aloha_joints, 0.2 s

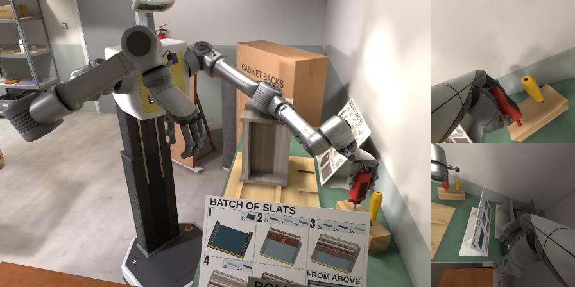R joints 67 65 -35 109 78 -96 45, 650 -291 1185, -18 0 -98, 97 17 -18, 43, tips 14 21 134, 25 80 135, 7 81 136, -11 81 131. L joints 69 18 -54 36 27 -82 89, 867 255 909, 0 1 -100, -55 -84 -1, 36, tips 14 -24 134, 25 -76 135, 6 -76 136, -11 -70 131. Torso joints 863. Base. Camera 1186 -655 1509, -67 59 -45, 67 74 -3
[1.211, 0.322, -0.938, 0.633, 0.472, -1.423, 1.547, 0.34, 0.014, -0.024, 0.134, 0.025, -0.076, 0.135, 0.006, -0.076, 0.136, -0.011, -0.070, 0.131, 1.176, 1.139, -0.619, 1.908, 1.370, -1.667, 0.778, 0.42, 0.014, 0.021, 0.134, 0.025, 0.080, 0.135, 0.007, 0.081, 0.136, -0.011, 0.081, 0.131, 0.863, 0.000, 0.000, 0.000]

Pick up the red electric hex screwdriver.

[1.210, 0.325, -0.934, 0.636, 0.475, -1.425, 1.542, 0.20, 0.019, -0.073, 0.111, 0.022, -0.046, 0.124, 0.005, -0.058, 0.129, -0.011, -0.063, 0.129, 1.182, 1.136, -0.620, 1.907, 1.370, -1.672, 0.781, 0.42, 0.014, 0.020, 0.134, 0.025, 0.081, 0.135, 0.006, 0.081, 0.136, -0.011, 0.082, 0.132, 0.862, 0.000, 0.000, 0.000]
